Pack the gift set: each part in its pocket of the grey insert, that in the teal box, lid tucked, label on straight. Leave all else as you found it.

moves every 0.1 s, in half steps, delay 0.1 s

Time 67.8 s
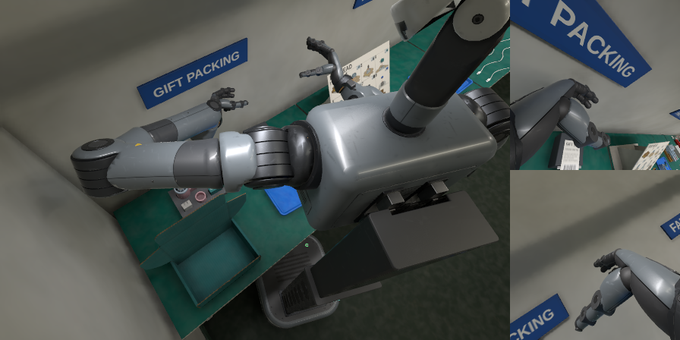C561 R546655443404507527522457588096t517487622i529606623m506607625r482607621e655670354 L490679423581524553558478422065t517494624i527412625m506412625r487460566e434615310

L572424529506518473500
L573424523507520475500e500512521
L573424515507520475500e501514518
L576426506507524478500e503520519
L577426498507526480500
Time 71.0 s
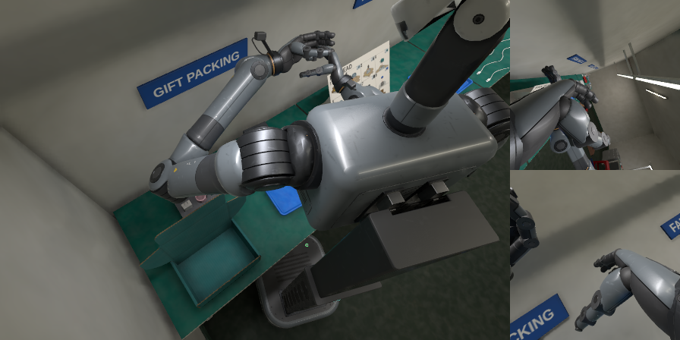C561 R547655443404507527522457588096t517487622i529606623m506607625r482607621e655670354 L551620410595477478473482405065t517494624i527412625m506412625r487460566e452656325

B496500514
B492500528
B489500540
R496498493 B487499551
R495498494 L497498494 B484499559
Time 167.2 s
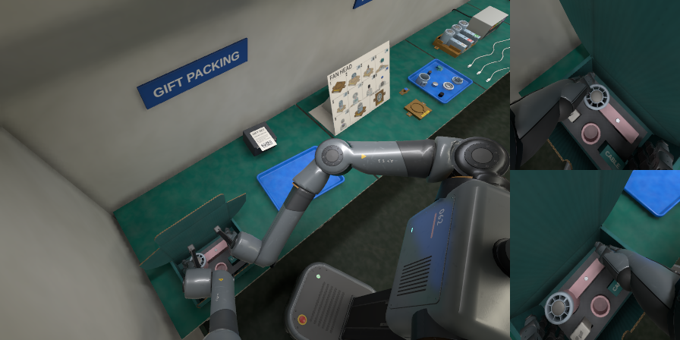C561 R475750303437572471539561568028t558603574i533643597m506653601r479640602e556656343 L466750296544573553576439522028t558397574i533357596m506348603r478358600e499634223

R497478497r501496503 L507478505m500497494r501502502
R497486497r501497502 L504484504m500497494r501502502
Rr500499500 Lm500497496r501502503
Rr500501499 Lm500498497r501503503
Rr500501499 Lm500498497r501503503
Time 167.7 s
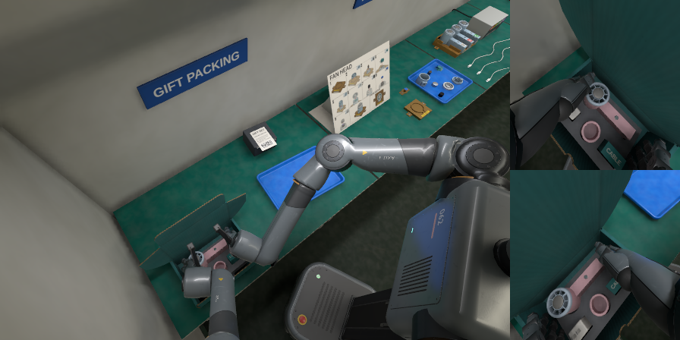C561 R474747302437572471539562568028t558603574i533643597m506653601r479640601e556653345 L466746296544572553576438521029t558397574i533357596m506347601r478357598e499632222

Rr500503498 Lr500499499
Rr500503497 Lm500498497r500497497
R500500500 Lr500497497
R499486499 Lm500498497
R497462497 Lm500498497
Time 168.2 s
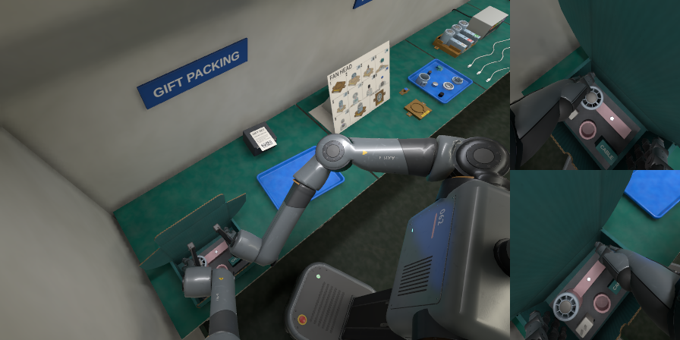C561 R474746302437572471539562568028t558603574i533643597m506653601r478644598e556653345 L467746297544572554575438521028t558397574i533357596m506348603r478356598e499632222

R497434497 L503486500m500497496
R497410497 L504462502
R507402502500498503500e500434538 L504434504m500498497e501450483
R526404511500492506500 L504410504m500498497e507436475
R550418525498486513500 L507398499501504504500e512434462
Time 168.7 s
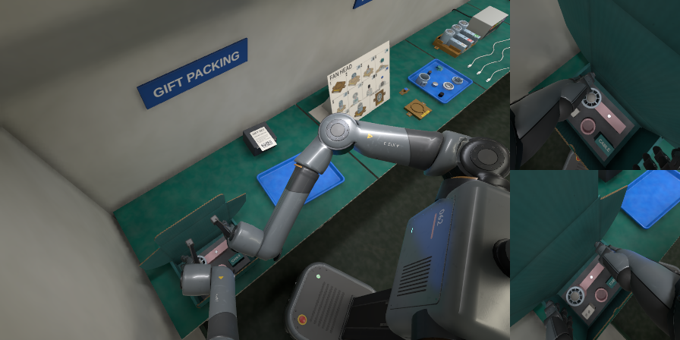C561 R475725302436571470537563568028t558603574i533643597m506653601r478644597e555641352 L467736297544572554576438521028t558397574i533357596m506349604r478356597e499626220

R573436536496480517500 L508398490504510510500m500496495e518436448
R589456544498476521500 L507410480506516516500e523448439
R592472551497476524500 L508428473509522522500e528470423
R589494559499480525500 L510444469510524526500e529492419
R580514568500486524500 L511452468510524526500
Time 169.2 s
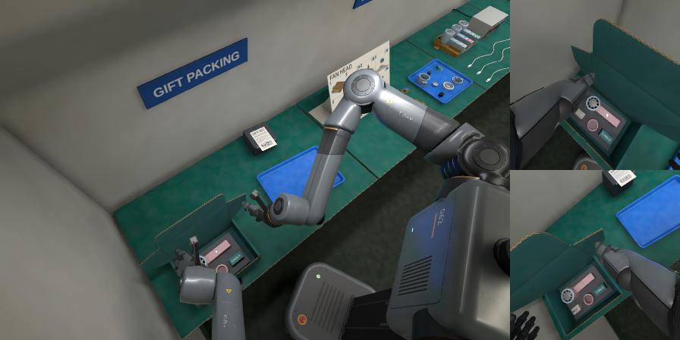C561 R496711313431557456511569572028t558603574i533643597m506653601r478644597e571629376 L469712292540576552586450508028t558397574i533357596m506347602r478356597e504611205

R563528575504492526500 L511458471510526526500m500497497
R540534583509498527500 L511462474510526526500
R508524577514506528500 L514462479510524526500
R472500561517510528500 L516464485510524526500m500501501
R444480545519514526500 L517468490510524526500m500502502
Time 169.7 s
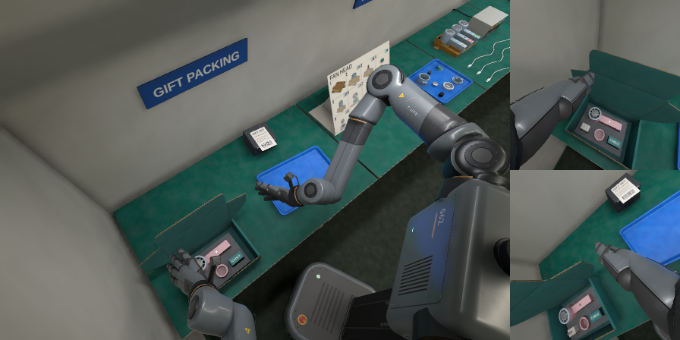C561 R506716334419542459493562578028t558603574i533643597m506653601r478644597e594636390 L472700285531581550595475483030t558397574i533357596m506345599r478356597e514611186

R429468535520516525500 L519472497509522527500m500502502
R431464525517514522500 L522472507509522527500
R445470517512510516500 L529474517509522527500
R466480510508508509500 L533478527507522529500
R487490504504504504500 L535482536507522529500
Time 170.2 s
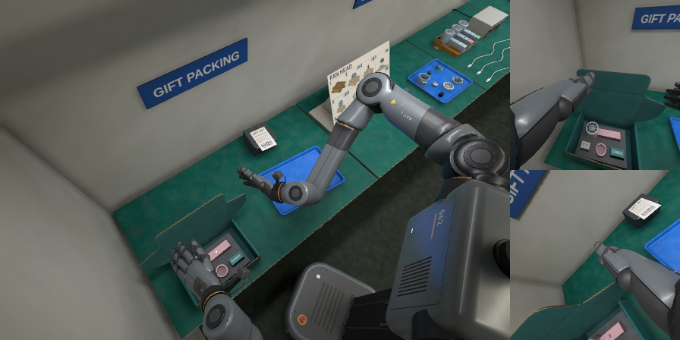C561 R489707342408530474491548587028t558603574i533643597m506653601r478644597e587640387 L478692287519584551592502462028t558397574i533357596m506347601r478356597e520615176

R499498501 L531484540507524529500
L524484541507526526500
L507482540510528520500
L490484539511532512500
L467488532508534506500
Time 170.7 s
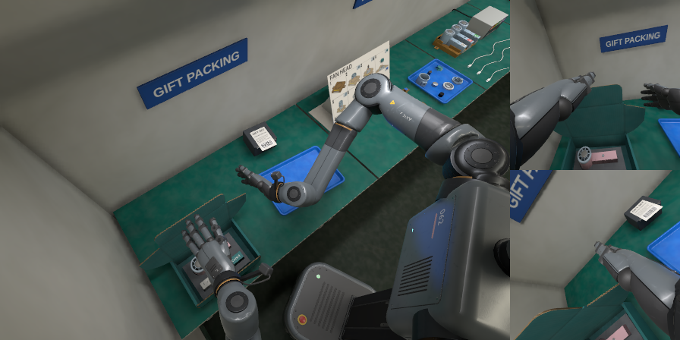C561 R488707342408530475492547588028t558603574i533643597m506653601r478644597e586640386 L483687297512583554577527442028t558397574i533357596m506347601r478356597e519623176

L448490526507536499500
L435494527507534493500e467550541
L426498535508532490500e457554563
Re503506500 L433506539505524490500e457544572
L449512539502514496500
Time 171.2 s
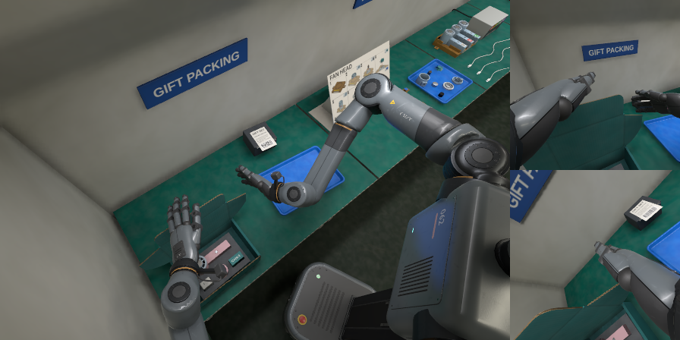C561 R488706342408530475492547588028t558603574i533643597m506653601r478644597e586640386 L468686306532579552556529422028t558397574i533357596m506347601r478356597e511635187

L472510528
L490502512501500501500
L500500500
hold
hold
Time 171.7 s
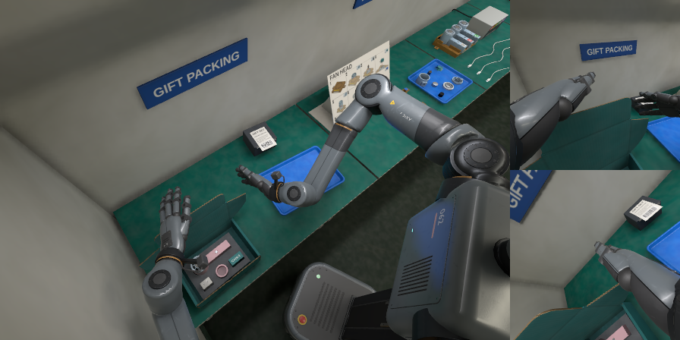C561 R488707342408530475492547588028t558603574i533643597m506653601r478644597e586641386 L463687311536578552552529420028t558397574i533357596m506347601r478356597e506640196

hold
hold
R499500501 L499500501
R500500500
hold
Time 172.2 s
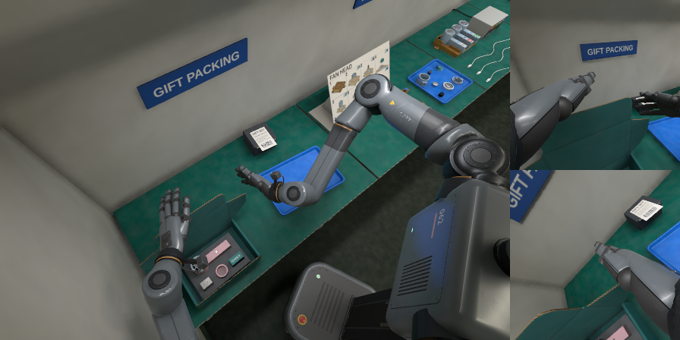C561 R488707342408530475492547588028t558603574i533643597m506653601r478644597e586641386 L462688311535578552553529420028t558397574i533357596m506347601r478356597e506640196

hold
hold
L506506489
L514514477503500500500
L515520472
L517522477504500502500
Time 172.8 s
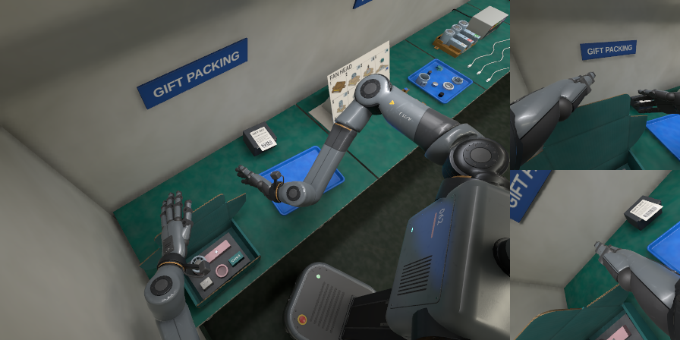C561 R488707342408530475492547588028t558603574i533643597m506653601r478644597e586641386 L464690308535578552553530420028t558397574i533357596m506347601r478356597e507641194

L517518480507500502500
L517518480508502500500
L518516481510502502500
L518514481510500502500
L519514480510500502500
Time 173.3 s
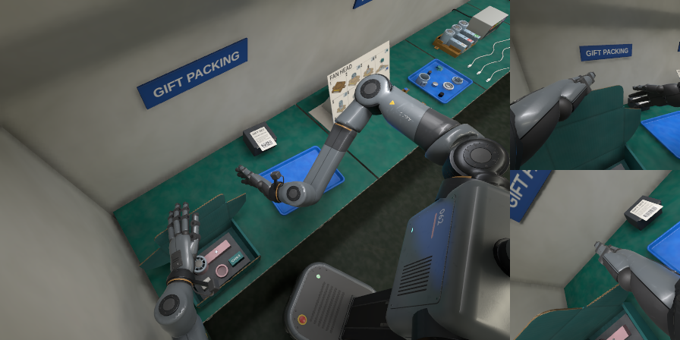C561 R488707342408530475492547588028t558603574i533643597m506653601r478644597e586641386 L468694302534574558552537423028t558397574i533357596m506347601r478356597e512647187

L520516477510500502500
L520520477511500501500
L520524477511500501500r500502502
L520528477511500501500
L518532478511500498500r500504504
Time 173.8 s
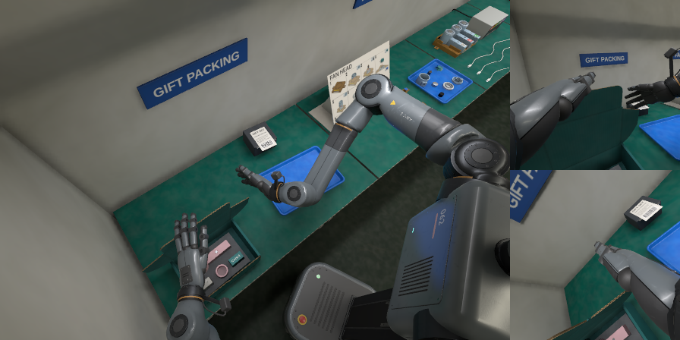C561 R488707342408530475491547588028t558603574i533643597m506653601r478644597e586641386 L473697297531569565550546427028t558397574i533357596m506347601r478353594e519654180

L516538482513500496500r500503504
L515544484513500496500r500503504
L513552485512500495500
L510560488512500492500r501505507
L508568490509500489500r501507510
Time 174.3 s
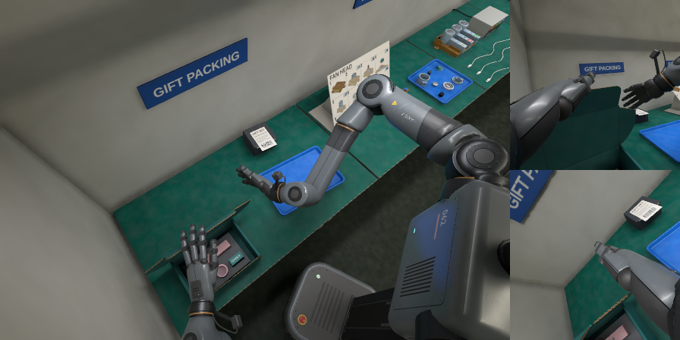C561 R489706342408529475491547588028t558603574i533643597m506653601r478644597e586641386 L478703292527560575546561435028t558397574i533357596m506347601r477350588e528665177

L504570496509502489500r501508510
L501560504510502493500r501507509
L501556507509502495500r501507508
L500550508507502496500
L499542511506502497500
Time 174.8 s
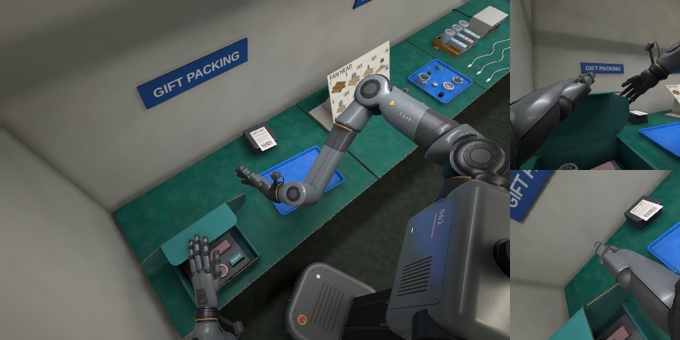C561 R488707342408530475492547588028t558603574i533643597m506653601r478644597e586641386 L478717291528552580547566441028t558397574i533357596m506347601r478357599e532676182

L498528510
L500516506
Lr500504504
hold
L503500503496500496500r500503503
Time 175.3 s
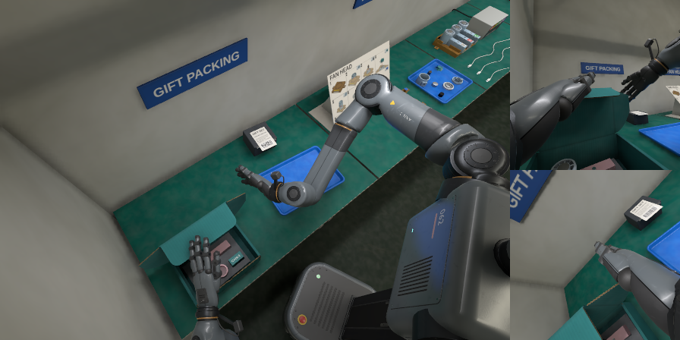C561 R488707342408530475492547588028t558603574i533643597m506653601r478644597e586641386 L478722292528550582546568443028t558397574i533357596m506347601r478357598e533680187

R501498504501500499500 L503480500490500495500
R504494507503498497500 L502452496483502494500
R507490510503498497500 L500422497478502493500
R509490510503496497500 L496404501473498492500r500502502
R509492513506496497500 L474406510475492487500
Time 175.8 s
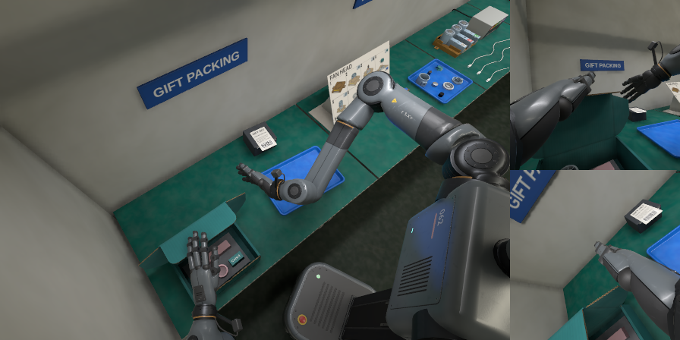C561 R489705344409532475491546589028t558603574i533643597m506653601r478644597e587639387 L478710291530559575549558435028t558397574i533357596m506347601r479359601e530671180

R508494517507496496500 L450418519477486483500r500497497
R499500520503494494500 L431442522481478482500r500496496
R494508517500492494500 L423462522487472482500
R493512504497496500500 L420476519490470483500
R491512490496502504500 L419480512491468484500
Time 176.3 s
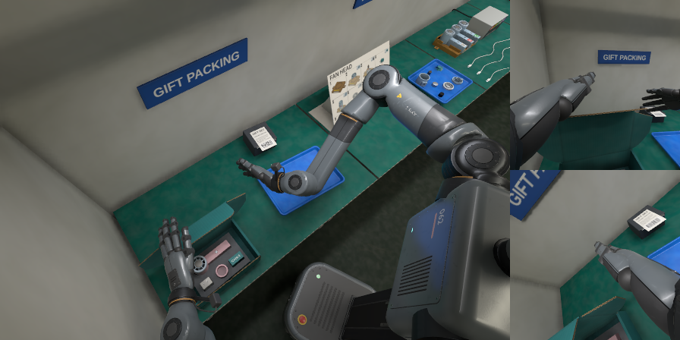C561 R489706348411536471488543589028t558603574i533643597m506653601r478644597e591636389 L462693296527567569569537437028t558397574i533357596m506347601r478356597e519651179

R490512480495506507500 L419484506494466487500
R487510480497508506500 L418490499495466488500
R479514489498508504500 L418496490495464488500
R473518500497504503500 L421502485496464490500
R473518506497502503500 L436518486498466489500
